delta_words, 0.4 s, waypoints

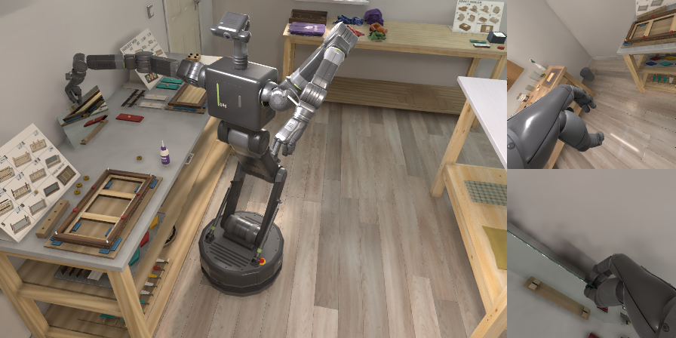R -890 939 1743, 21 98 -4, -96 21 19, 0, tips 15 42 124, 25 54 125, 5 54 125, -9 38 58, -21 41 52. L 112 758 1047, 0 100 0, 75 0 66, 46, tips 15 -16 124, 24 -77 125, 6 -77 125, -10 -40 66, -22 -39 60. Base. Camera 1119, 1 62 79, 100 -1 0

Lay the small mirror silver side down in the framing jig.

R right 6 up 161 near 1 tipaway 2 tipleft 11t503527487i496487494m500488493r500500500l500500500 L right 0 open 1t500500500i500501500m500500500r500500500l500500499 B500500500
